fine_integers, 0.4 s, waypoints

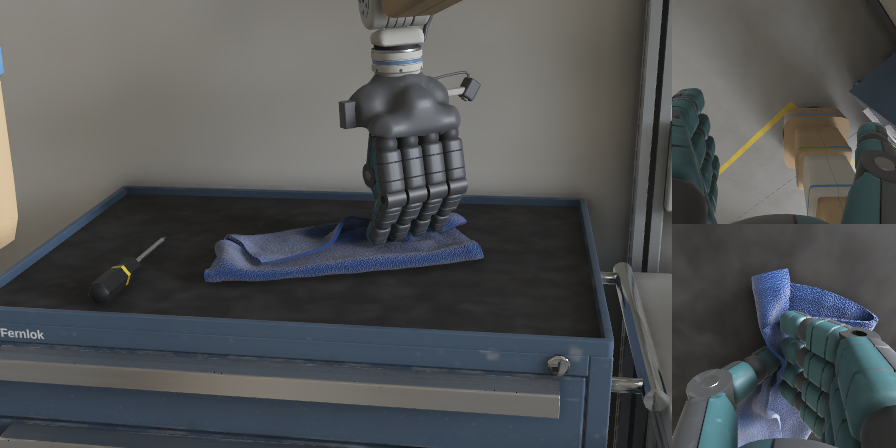R 295 -733 38, -4 -1 -100, -99 11 4, 0, tips 0 -17 181, 43 6 184, 14 7 184, -14 7 184, -43 6 183. L 652 241 98, 0 0 -100, 0 -100 0, 156, tips 0 97 180, 43 -93 183, 14 -93 183, -14 -93 183, -43 -93 183. Camera -586 -41 407, 79 -53 -32, -57 -82 -3
29491,-73271,3774,20676,-23143,-234,0,0,-1702,18070,4273,647,18352,1425,652,18355,-1424,654,18356,-4273,640,18350,65168,24147,9795,-31398,0,59,15640,0,9662,18023,4273,-9338,18343,1425,-9338,18343,-1424,-9338,18343,-4273,-9338,18343

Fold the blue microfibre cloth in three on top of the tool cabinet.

26785,-72219,3771,20999,-22974,-257,0,0,1380,16481,4273,-625,17787,1424,-623,17787,-1424,-621,17788,-4273,-628,17785,65171,24135,9812,-31386,-1,37,15640,0,9662,18023,4273,-9339,18343,1424,-9339,18343,-1424,-9339,18343,-4273,-9339,18343
